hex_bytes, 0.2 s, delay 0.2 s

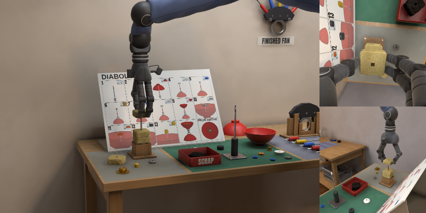R -71 312 1700, 0 100 1, 34 1 -94, 51, tips 0 -37 177, 15 36 178, -15 36 178. Camera 487, 0 17 98, 100 1 0

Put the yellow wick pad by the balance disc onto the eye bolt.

8067FE8F2800800800C1D800800800800800800800800800
